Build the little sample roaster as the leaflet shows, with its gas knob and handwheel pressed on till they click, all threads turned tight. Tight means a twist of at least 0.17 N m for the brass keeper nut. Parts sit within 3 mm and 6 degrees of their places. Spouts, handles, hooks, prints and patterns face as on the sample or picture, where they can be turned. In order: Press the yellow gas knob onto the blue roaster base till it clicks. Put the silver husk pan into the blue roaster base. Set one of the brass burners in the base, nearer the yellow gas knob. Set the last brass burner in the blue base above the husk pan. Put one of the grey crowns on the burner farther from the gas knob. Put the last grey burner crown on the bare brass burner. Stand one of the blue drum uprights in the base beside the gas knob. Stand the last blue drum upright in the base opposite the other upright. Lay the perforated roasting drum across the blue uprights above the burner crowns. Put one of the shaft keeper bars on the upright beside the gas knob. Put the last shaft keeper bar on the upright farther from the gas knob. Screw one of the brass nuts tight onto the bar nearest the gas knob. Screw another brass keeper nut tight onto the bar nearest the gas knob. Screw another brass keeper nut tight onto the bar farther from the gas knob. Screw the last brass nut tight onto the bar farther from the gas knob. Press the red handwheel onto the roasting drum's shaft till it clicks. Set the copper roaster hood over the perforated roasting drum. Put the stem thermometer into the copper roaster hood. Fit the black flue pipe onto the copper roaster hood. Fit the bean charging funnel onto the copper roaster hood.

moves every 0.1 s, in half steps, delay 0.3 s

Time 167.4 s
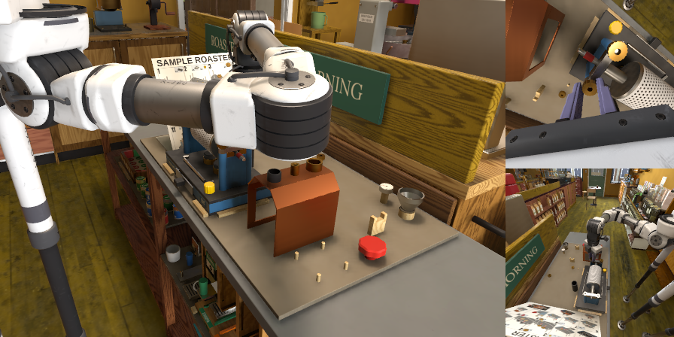C527 R502583445500600501406500535023e515537356

R503500499500628500500
R501500498500628500500
R501500498500628500500
R501500498499628502500
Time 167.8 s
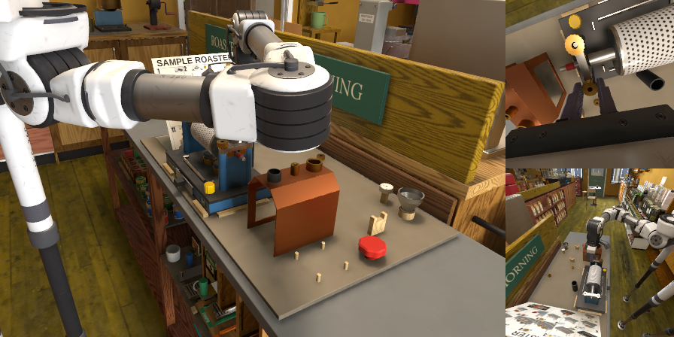C527 R502583445500600500467500594023e515534356

R501500496499626502500e497484497
R501500496499626502500
R501500496500628500500
R500500496500628500500
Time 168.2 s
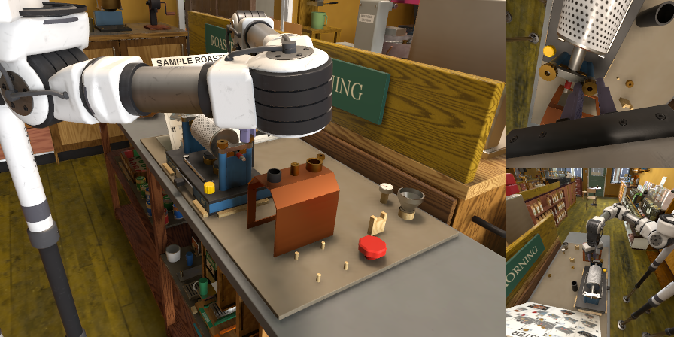C527 R502583446500600500542499591022e515530355

R500500496499628502500e496480500
R500500496499626502500
R500500496499626502500
R498500495499628502500
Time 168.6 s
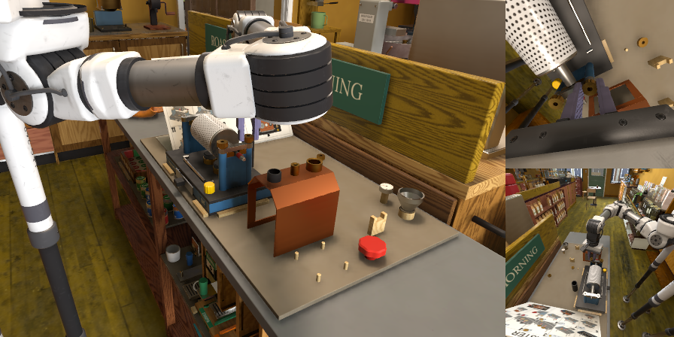C527 R502584446500600501599500515022e514526355

R498500495499628504500
R498500495499628504500e494474504
R497500497499626504500
R497500497499626502500
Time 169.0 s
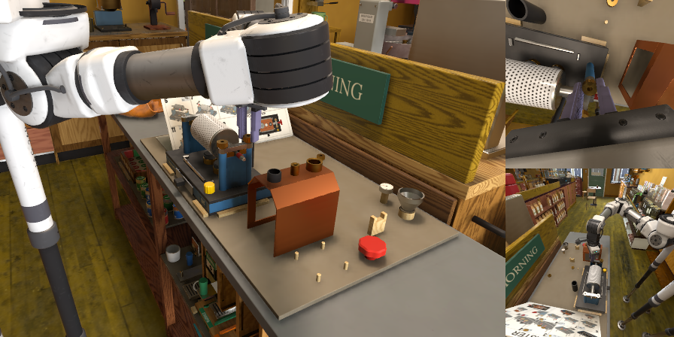C527 R502584446501600501575500434022e513521355

R497500497499626502500
R497500497499628502500e492470503
R496500499499628502500
R496500499501618503512
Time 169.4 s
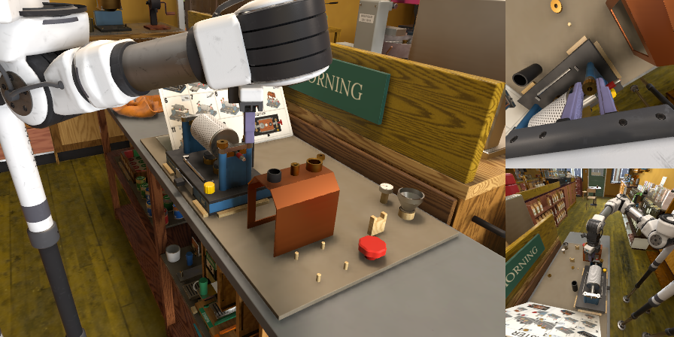C527 R502584445501600501498501400022e512515355

R498500499501578503500
hold
R498500499499506502500
hold
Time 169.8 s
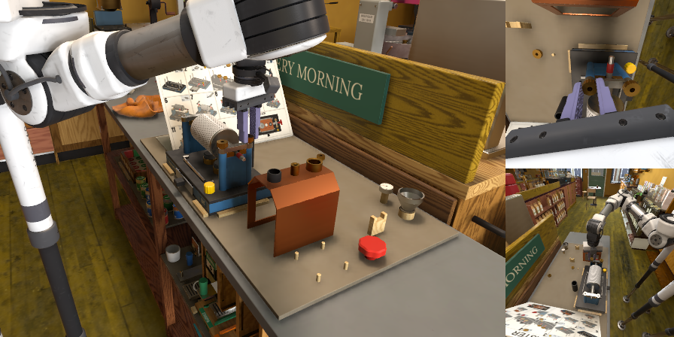C527 R502584445501600500423501437022e510508356

hold
R500500500500492500500
R500500500500452500500
R500500500500406500500
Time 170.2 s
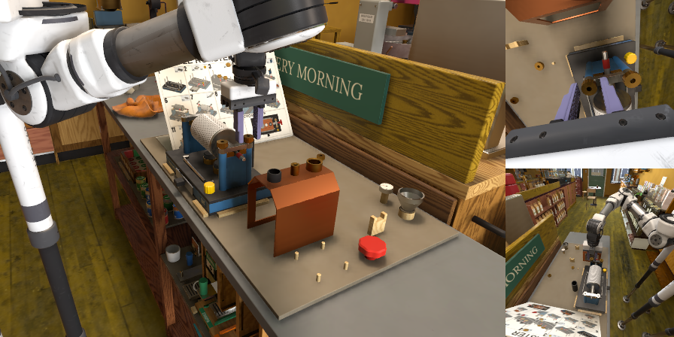C527 R502584445500600500414500449034e509507356

R500500500500378500500
R500500500501374498500
R500500500501372498500e509538493
R500500500501372498500
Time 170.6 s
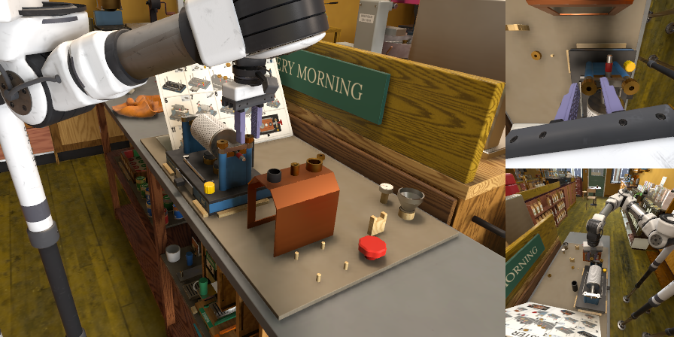C527 R502584445500600500434500425034e510509356

R500500500500372500500
R500500500498374499500
R500500500498374499500
R500500500501372498500
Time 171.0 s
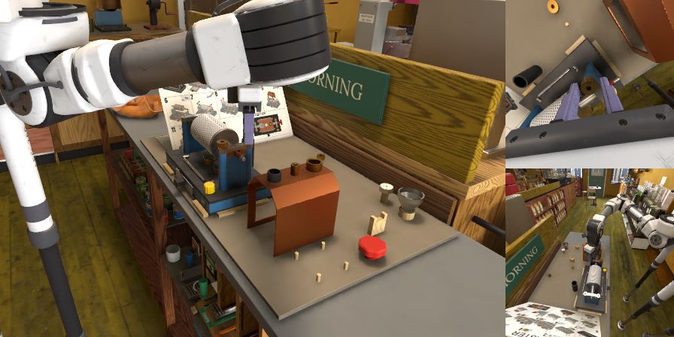C527 R502584445500600501515501401034e512517355

R500500500500372500500
R500500500500372500500e506534500
R500500500500374500500
R500502500500374500500
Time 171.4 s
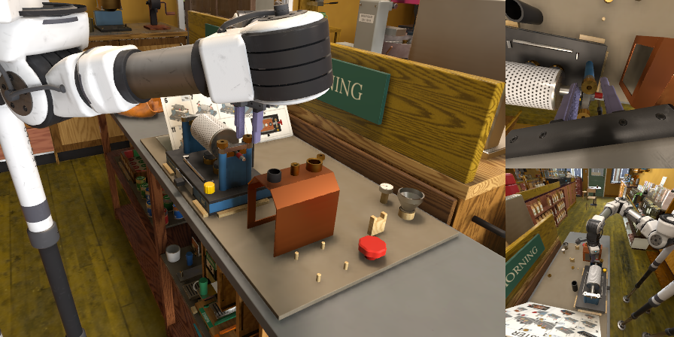C527 R502584445500600500586500448034e513522355

R500500500501372498500
R500500500501372498500
R500500500500372500500
R500500500500374500500
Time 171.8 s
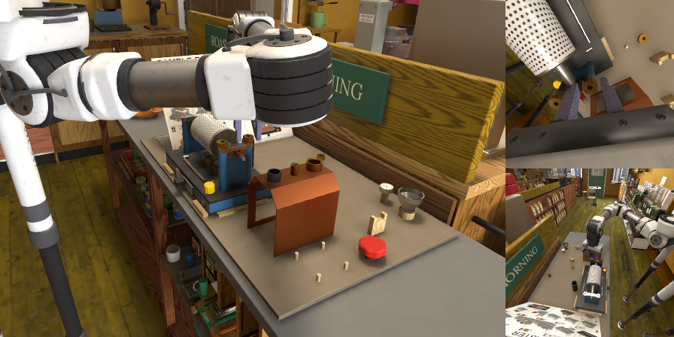C527 R502584445500600500595500533034e514527355

R500500500500374500500
R500500500500372500500
R500500500500372500500
R500500500501372498500e501520503
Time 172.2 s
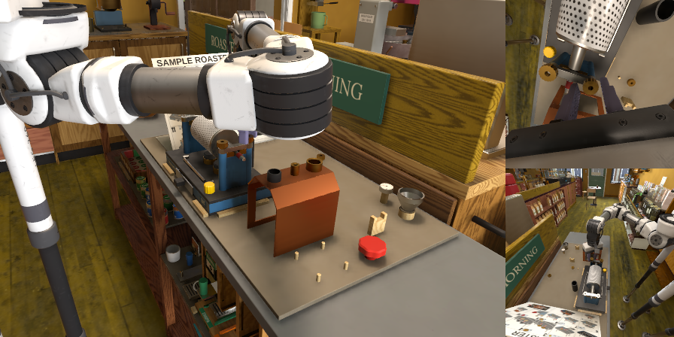C527 R502584445500600501535500594034e515531355

R500500500501374498500
R500502500500374500500
R500500500500374500500
R500500500501380498485
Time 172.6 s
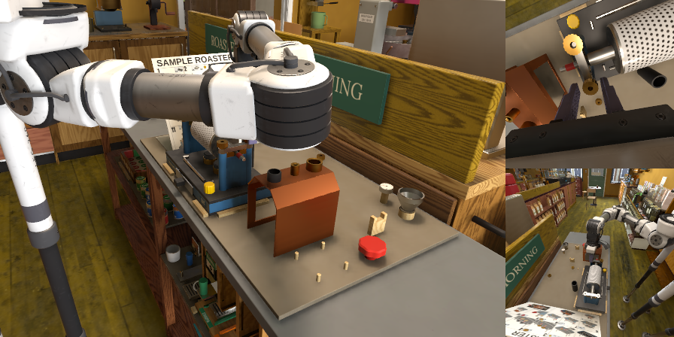C527 R502584445500600501450499587034e515535355

R500500500501420498500
R500500500
R500500500498494499500
hold
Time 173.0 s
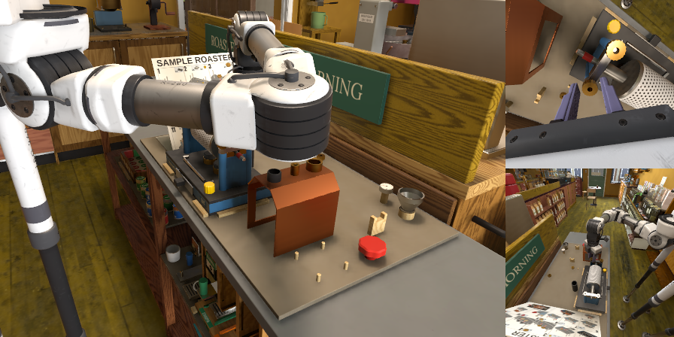C527 R502584445499600501404499529034e515538356

hold
R500500500500500500495
hold
hold
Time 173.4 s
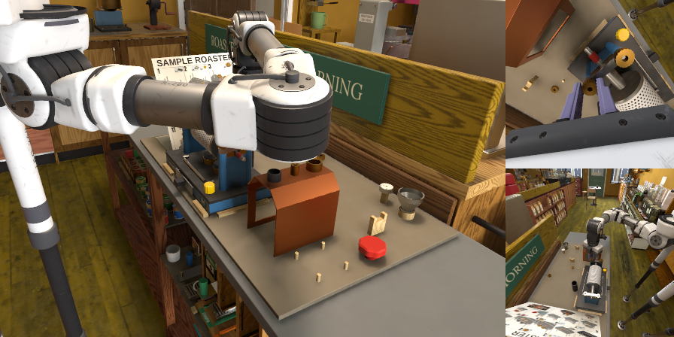C527 R502584445500600500400500504023e515538356

R498500499500550500500
R498500499500598500500e500492496
R500500500500626500500
R500500500501626503500
R500500500501628503500
R500500500500628500500e500490496
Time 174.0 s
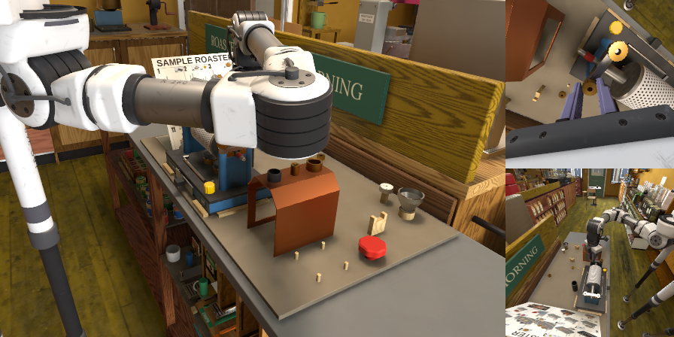C527 R502584445500600500403500525023e515537356

R501500498500628500500
R503500499500626500500
R503500499499626502500
R503500497499628502500
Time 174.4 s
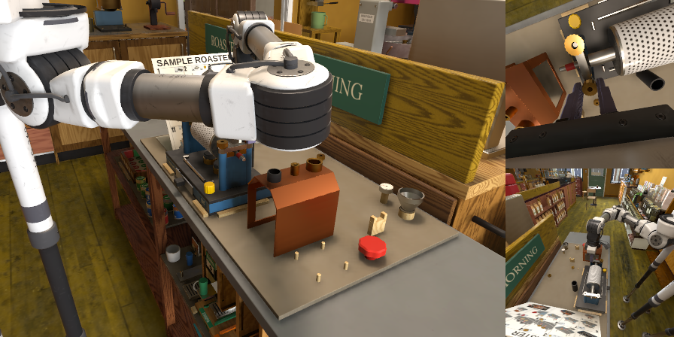C527 R502584445500600501467499594023e515534355

R501500496499628502500
R501500496497628501500
R501500496497628501500e498482499
R500500494497628501500
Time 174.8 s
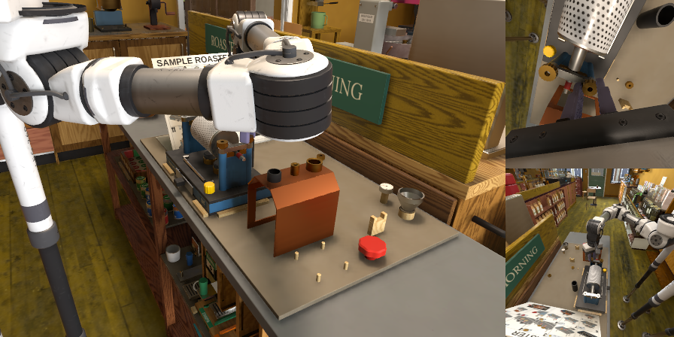C527 R502584446500600501551499586022e515531355

R500500494497628501500
R500500494499628502500
R498500493499628502500
R498500495499626502500
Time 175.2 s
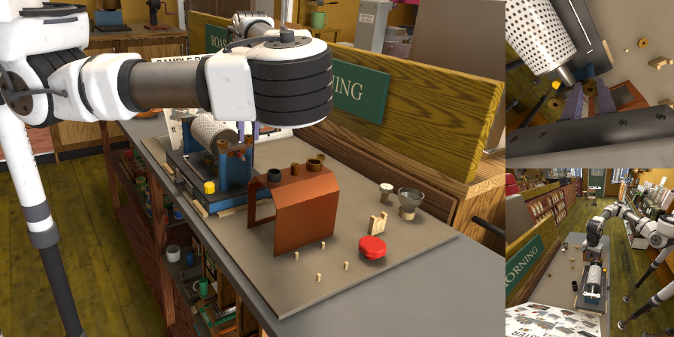C527 R502584446500600501596500527022e514527355

R498500495497626503500e497476503
R498500495499626504500
R496500494499628504500
R495500496499628502500
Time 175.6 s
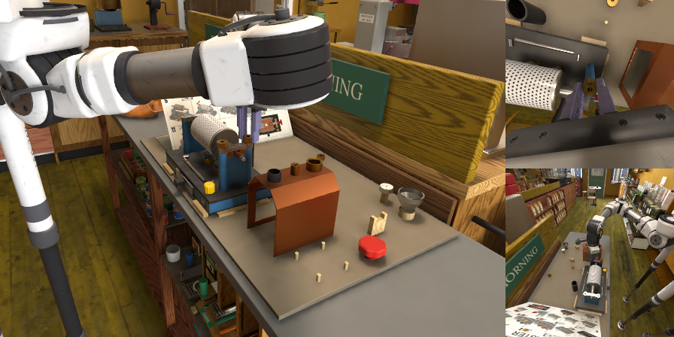C527 R502584446501600502582500443022e513521355

R495500496499628502500
R496500499499626502500e493472506
R496500499501626503500
R496500499501618503512
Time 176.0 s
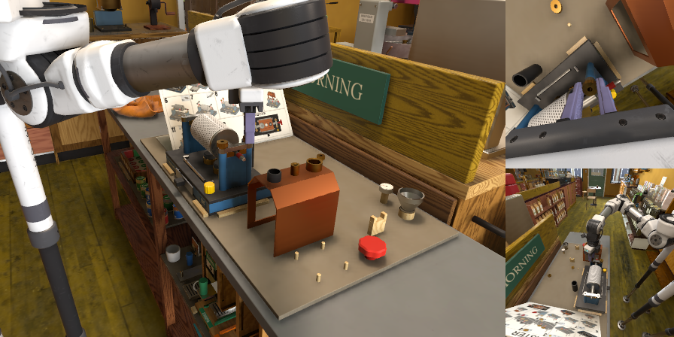C527 R502584445501600501497501400022e512515355

R496500499501578503500
R497500501499534502500
hold
R497500501
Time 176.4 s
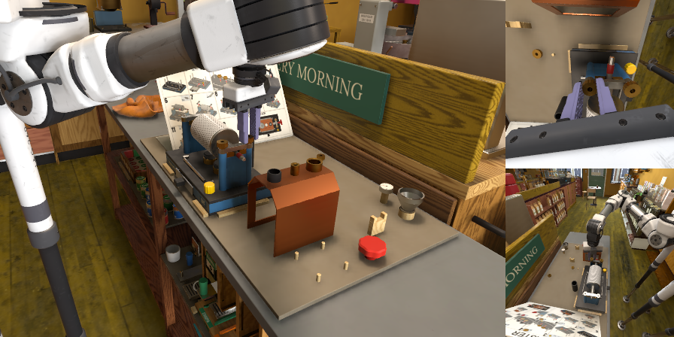C527 R502584445501600500423501436022e510509356

hold
R500500500502492501500
R500500500500456500500
R500500500500414500500
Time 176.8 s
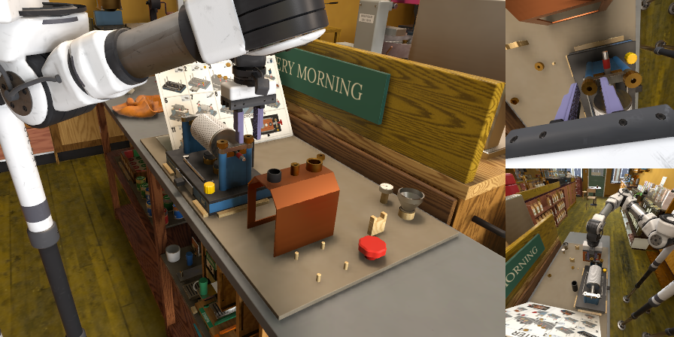C527 R502584445500600500414500449034e510508356

R500500500500390500500
R500500500500384500500
R500500500501384498500e509536499
R500500500501384498500
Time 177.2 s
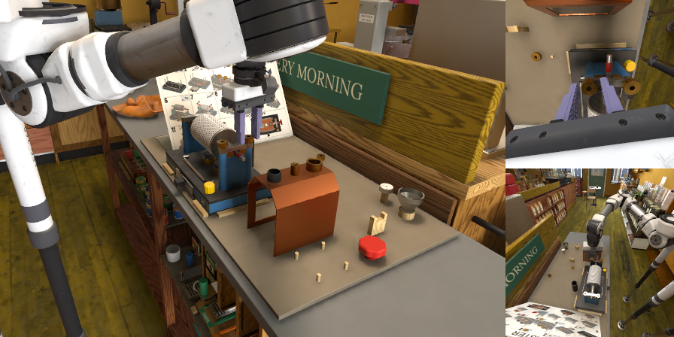C527 R502584445500600500432500427034e510510356

R500500500500384500500
R500500500500384500500
R500500500500384500500
R500500500501384498500
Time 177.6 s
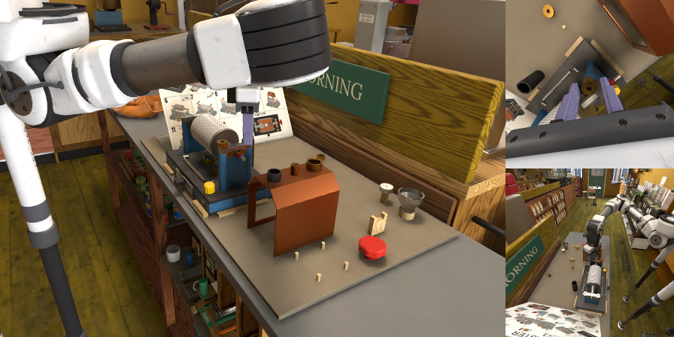C527 R502584445500600501505501400034e512517355

R500500500501384498500
R498500499501384498500
R500500500500384500500
R500500500500392500485e504526500
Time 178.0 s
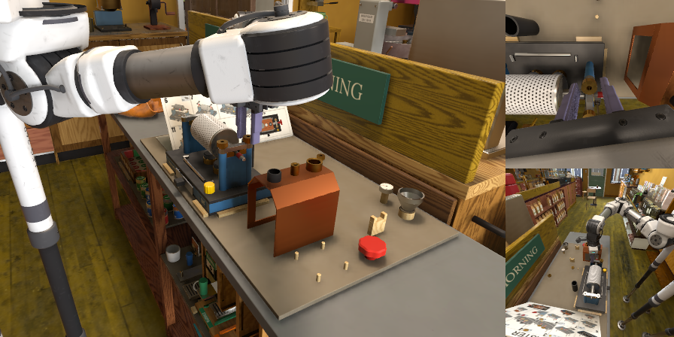C527 R502584445500600500575501434034e513522355

R500500500500428500500
hold
hold
R500500500500500500500
